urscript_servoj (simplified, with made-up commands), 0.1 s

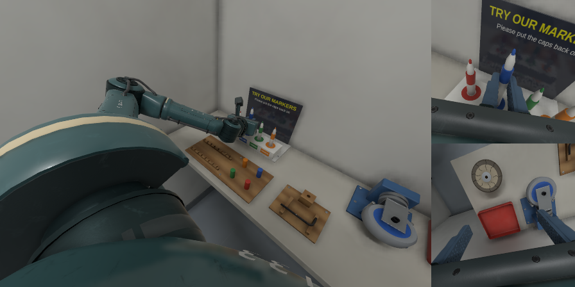R joints 115 37 -100 83 -71 98 -135, 508 -204 266, 0 0 -100, 0 100 0, 110. L joints 75 75 -101 113 -4 -57 -77, 551 419 105, 89 32 -34, 33 -94 0, 15. Torso joints 348. Base. Head 51 41. Camera 82 66 478, 47 59 -66, 78 -62 0
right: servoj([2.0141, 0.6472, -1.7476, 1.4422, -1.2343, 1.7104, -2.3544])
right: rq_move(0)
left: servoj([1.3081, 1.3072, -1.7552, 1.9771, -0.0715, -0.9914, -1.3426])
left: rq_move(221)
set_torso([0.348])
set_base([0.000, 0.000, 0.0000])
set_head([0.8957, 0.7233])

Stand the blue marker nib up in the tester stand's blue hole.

left: servoj([1.2866, 1.2923, -1.7591, 1.9533, -0.1028, -0.9863, -1.3115])
left: rq_move(255)
set_base([0.000, 0.000, 0.0001])
